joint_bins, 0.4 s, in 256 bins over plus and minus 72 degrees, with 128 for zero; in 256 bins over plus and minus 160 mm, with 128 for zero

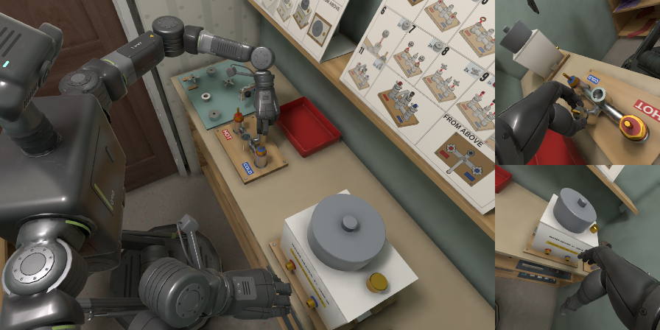R joints 86 82 -58 138 -103 86 -125, 362 -293 236, 0 0 -100, 100 0 0, 96, tips 15 -12 123, 21 106 124, 4 106 125, -13 107 122, -28 104 102. L joints 89 54 -92 81 124 -71 -75, 492 248 94, 0 0 -100, 8 100 0, 21, tips 16 -27 124, 24 -63 125, 6 -65 125, -10 -43 56, -22 -42 51. Torso joints 261. Base. Camera 347 -406 834, 8 56 -82, 99 -17 -2

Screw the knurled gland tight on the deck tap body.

128 128 128 128 128 128 128 255 128 128 128 128 128 128 128 128 128 128 128 128 128 128 128 127 123 130 122 128 118 116 69 128 146 133 129 116 131 128 117 131 128 128 128 128 128 128 128 128 128 128
